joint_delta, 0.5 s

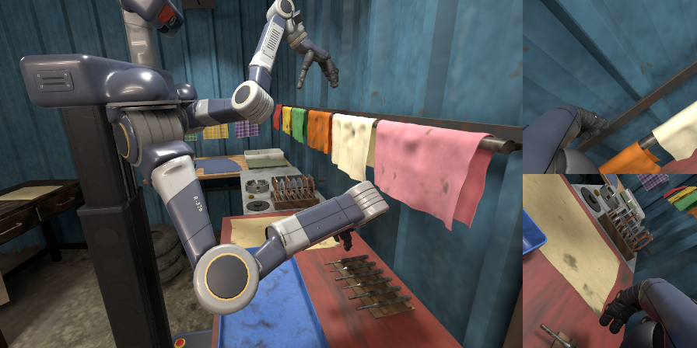R joints 50 49 -70 79 88 -72 -84, 516 -135 901, 26 18 -95, -9 98 16, 25, tips 15 27 124, 23 67 125, 6 67 125, -10 40 66, -22 39 60. L joints -41 102 34 76 -65 -115 -24, 521 115 1324, 0 0 -100, -100 0 0, 96, tips 15 12 123, 21 -106 124, 4 -106 125, -13 -107 122, -28 -104 102. Torso joints 611. Base. Camera 243 -713 1290, 9 95 -29, 99 -11 -5

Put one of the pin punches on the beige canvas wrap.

R435517492404495539455482t501515496i500491498m500491497r500500498l500500498 L500501499499500499500500 T499 B500500500
